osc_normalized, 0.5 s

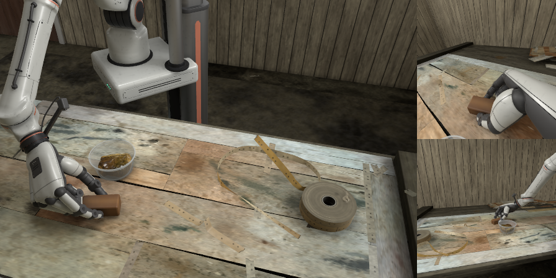R 383 610 30, -57 28 -77, 45 89 -1, 22, tips 22 36 176, 22 96 178, 9 62 92, -14 58 82, -31 58 74. Camera 450 1253 733, -39 -66 -64, -86 50 1

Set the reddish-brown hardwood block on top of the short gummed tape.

[-0.067, 0.058, 0.221, 0.049, -0.058, 0.019, 0.89, 0.000, 0.000, 0.000, 0.000, 0.000, 0.000, 0.000, 0.006, -0.010, -0.006, 0.009, -0.003, -0.001, 0.004, -0.006]
